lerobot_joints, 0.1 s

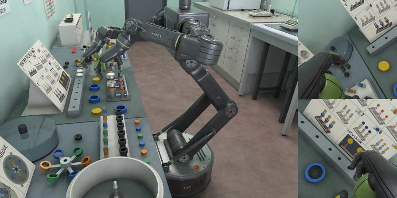R joints 60 33 -61 101 44 -75 46, 541 -84 887, -3 8 -100, 97 25 -1, 31, tips 16 15 107, 16 79 108, 6 43 74, -10 40 66, -21 39 59. L joints 100 83 -87 120 74 -71 40, 443 352 1015, 0 0 -100, -100 1 0, 62, tips 15 -8 124, 24 -85 126, 6 -86 125, -10 -40 66, -22 -39 59. Torso joints 388. Base. Camera 456 1321 1409, -16 -87 -47, -98 18 1
{"right_j1.pos": 59.5, "right_j2.pos": 32.6, "right_j3.pos": -61.0, "right_j4.pos": 100.9, "right_j5.pos": 44.3, "right_j6.pos": -75.2, "right_j7.pos": 45.7, "right_grip.pos": 32, "right_thumb_x.pos": 15.5, "right_thumb_y.pos": 15.1, "right_thumb_z.pos": 107.4, "right_index_x.pos": 15.8, "right_index_y.pos": 78.6, "right_index_z.pos": 108.3, "right_middle_x.pos": 6.3, "right_middle_y.pos": 43.5, "right_middle_z.pos": 73.9, "right_ring_x.pos": -9.8, "right_ring_y.pos": 40.3, "right_ring_z.pos": 65.7, "right_little_x.pos": -21.1, "right_little_y.pos": 39.0, "right_little_z.pos": 59.3, "left_j1.pos": 99.6, "left_j2.pos": 82.6, "left_j3.pos": -87.1, "left_j4.pos": 120.4, "left_j5.pos": 74.4, "left_j6.pos": -70.8, "left_j7.pos": 39.9, "left_grip.pos": 65, "left_thumb_x.pos": 15.3, "left_thumb_y.pos": -8.0, "left_thumb_z.pos": 124.2, "left_index_x.pos": 24.0, "left_index_y.pos": -85.0, "left_index_z.pos": 125.7, "left_middle_x.pos": 6.3, "left_middle_y.pos": -85.6, "left_middle_z.pos": 125.5, "left_ring_x.pos": -10.0, "left_ring_y.pos": -40.1, "left_ring_z.pos": 65.8, "left_little_x.pos": -21.7, "left_little_y.pos": -39.2, "left_little_z.pos": 59.3, "t1.pos": 388.1, "forward.pos": 0.0, "left.pos": 0.0, "turn_left.pos": 0.0}

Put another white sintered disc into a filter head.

{"right_j1.pos": 61.6, "right_j2.pos": 32.4, "right_j3.pos": -60.6, "right_j4.pos": 92.3, "right_j5.pos": 46.0, "right_j6.pos": -71.8, "right_j7.pos": 38.1, "right_grip.pos": 32, "right_thumb_x.pos": 15.5, "right_thumb_y.pos": 14.6, "right_thumb_z.pos": 107.4, "right_index_x.pos": 15.6, "right_index_y.pos": 78.5, "right_index_z.pos": 108.0, "right_middle_x.pos": 6.3, "right_middle_y.pos": 43.7, "right_middle_z.pos": 73.2, "right_ring_x.pos": -9.9, "right_ring_y.pos": 40.3, "right_ring_z.pos": 65.4, "right_little_x.pos": -21.5, "right_little_y.pos": 39.1, "right_little_z.pos": 59.0, "left_j1.pos": 99.6, "left_j2.pos": 82.6, "left_j3.pos": -87.1, "left_j4.pos": 120.5, "left_j5.pos": 74.4, "left_j6.pos": -70.8, "left_j7.pos": 39.9, "left_grip.pos": 65, "left_thumb_x.pos": 15.4, "left_thumb_y.pos": -8.1, "left_thumb_z.pos": 124.2, "left_index_x.pos": 24.0, "left_index_y.pos": -84.8, "left_index_z.pos": 125.7, "left_middle_x.pos": 6.3, "left_middle_y.pos": -85.4, "left_middle_z.pos": 125.4, "left_ring_x.pos": -10.1, "left_ring_y.pos": -40.1, "left_ring_z.pos": 65.5, "left_little_x.pos": -20.9, "left_little_y.pos": -39.0, "left_little_z.pos": 58.5, "t1.pos": 388.1, "forward.pos": 0.1, "left.pos": -0.1, "turn_left.pos": 0.0}
